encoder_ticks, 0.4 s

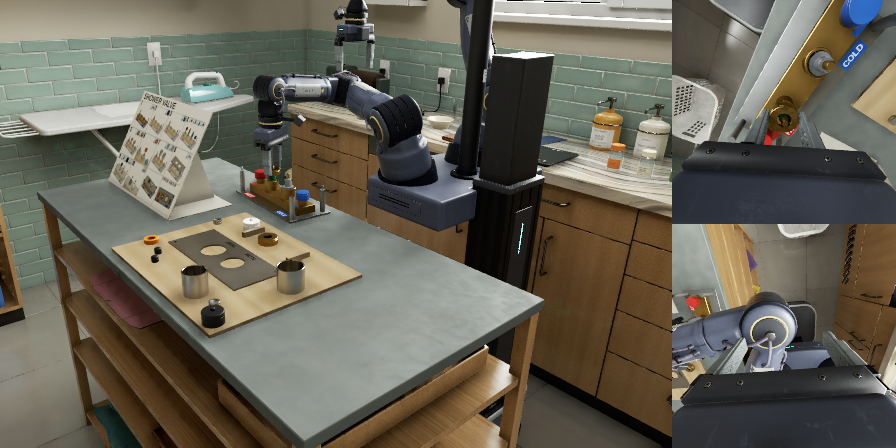R joints -50 31 0 74 -13 91 51, 371 70 346, 0 0 -100, 0 -100 0, 110. L joints -18 92 -119 115 82 98 107, 340 403 91, 0 -1 -100, -42 91 -1, 41. Torso joints 559. Base. Camera -947 1272 563, 70 -60 -38, -65 -76 1
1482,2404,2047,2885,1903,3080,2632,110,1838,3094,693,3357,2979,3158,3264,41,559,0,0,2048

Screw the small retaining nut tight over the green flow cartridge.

1482,2404,2047,2891,1902,3074,2632,110,1837,3096,718,3362,2991,3135,3264,31,561,0,0,2048
